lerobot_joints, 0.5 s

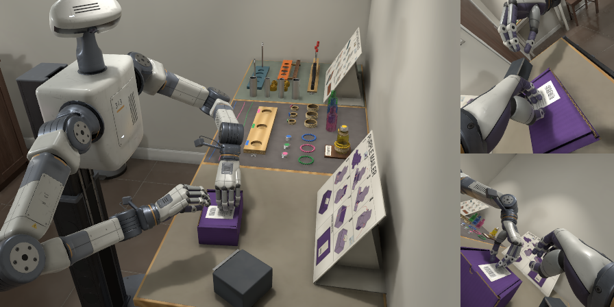R joints 20 75 -77 139 -87 -40 127, 371 -122 993, 65 52 -56, 44 35 83, 15, tips 15 31 125, 21 61 126, 5 62 125, -13 62 122, -27 64 109. L joints 48 35 -68 114 70 -59 -19, 410 -10 906, 1 -8 -100, -7 99 -8, 17, tips 15 -31 124, 21 -64 126, 4 -63 126, -12 -64 122, -27 -66 110. Torso joints 741. Base. Camera 675 -1061 1765, -19 83 -53, 98 20 -3
{"right_j1.pos": 19.7, "right_j2.pos": 75.1, "right_j3.pos": -76.7, "right_j4.pos": 138.8, "right_j5.pos": -86.7, "right_j6.pos": -40.2, "right_j7.pos": 127.0, "right_grip.pos": 16, "right_thumb_x.pos": 15.0, "right_thumb_y.pos": 31.4, "right_thumb_z.pos": 124.5, "right_index_x.pos": 20.6, "right_index_y.pos": 61.4, "right_index_z.pos": 125.6, "right_middle_x.pos": 4.5, "right_middle_y.pos": 62.0, "right_middle_z.pos": 125.2, "right_ring_x.pos": -12.6, "right_ring_y.pos": 62.3, "right_ring_z.pos": 121.6, "right_little_x.pos": -27.1, "right_little_y.pos": 64.3, "right_little_z.pos": 109.3, "left_j1.pos": 48.4, "left_j2.pos": 34.7, "left_j3.pos": -68.4, "left_j4.pos": 113.7, "left_j5.pos": 70.0, "left_j6.pos": -58.6, "left_j7.pos": -18.7, "left_grip.pos": 18, "left_thumb_x.pos": 15.0, "left_thumb_y.pos": -31.0, "left_thumb_z.pos": 124.2, "left_index_x.pos": 20.9, "left_index_y.pos": -63.7, "left_index_z.pos": 125.9, "left_middle_x.pos": 4.2, "left_middle_y.pos": -63.0, "left_middle_z.pos": 125.6, "left_ring_x.pos": -12.2, "left_ring_y.pos": -63.8, "left_ring_z.pos": 121.9, "left_little_x.pos": -27.5, "left_little_y.pos": -66.3, "left_little_z.pos": 109.6, "t1.pos": 740.8, "forward.pos": 0.0, "left.pos": 0.0, "turn_left.pos": 0.0}

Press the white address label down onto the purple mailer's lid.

{"right_j1.pos": 19.7, "right_j2.pos": 75.2, "right_j3.pos": -76.7, "right_j4.pos": 138.9, "right_j5.pos": -86.7, "right_j6.pos": -40.3, "right_j7.pos": 126.9, "right_grip.pos": 16, "right_thumb_x.pos": 15.2, "right_thumb_y.pos": 31.6, "right_thumb_z.pos": 124.5, "right_index_x.pos": 20.6, "right_index_y.pos": 61.3, "right_index_z.pos": 125.6, "right_middle_x.pos": 4.6, "right_middle_y.pos": 62.1, "right_middle_z.pos": 125.2, "right_ring_x.pos": -12.9, "right_ring_y.pos": 61.7, "right_ring_z.pos": 121.4, "right_little_x.pos": -27.2, "right_little_y.pos": 64.3, "right_little_z.pos": 109.3, "left_j1.pos": 49.1, "left_j2.pos": 34.4, "left_j3.pos": -68.0, "left_j4.pos": 116.2, "left_j5.pos": 69.4, "left_j6.pos": -60.0, "left_j7.pos": -15.7, "left_grip.pos": 21, "left_thumb_x.pos": 16.0, "left_thumb_y.pos": -28.0, "left_thumb_z.pos": 125.2, "left_index_x.pos": 21.0, "left_index_y.pos": -63.6, "left_index_z.pos": 125.9, "left_middle_x.pos": 4.1, "left_middle_y.pos": -62.7, "left_middle_z.pos": 125.2, "left_ring_x.pos": -12.2, "left_ring_y.pos": -63.7, "left_ring_z.pos": 121.9, "left_little_x.pos": -27.5, "left_little_y.pos": -66.1, "left_little_z.pos": 109.6, "t1.pos": 740.5, "forward.pos": 0.0, "left.pos": 0.0, "turn_left.pos": 0.0}
